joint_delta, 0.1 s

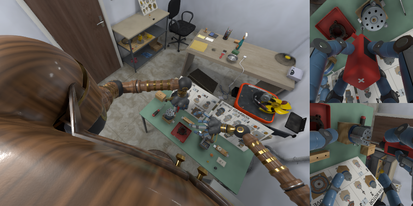R joints 74 55 -122 103 99 -45 -29, 501 -87 295, -2 79 -61, 70 45 56, 116, tips 0 -68 179, 67 0 179, 0 68 179, -67 0 179. L joints 49 46 -98 112 47 -98 -28, 539 91 329, 0 -3 -100, 1 100 -3, 35, tips 0 29 177, 28 -3 177, -3 -25 178, -27 1 178. Torso joints 731. Base. Camera 93 32 1138, 41 25 -88, 51 -86 0

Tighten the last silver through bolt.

R500500500500500500500501t500500500i500500500m500500500r500500500 L500500500498500501499485t499472483i460498472m501540471r542503470
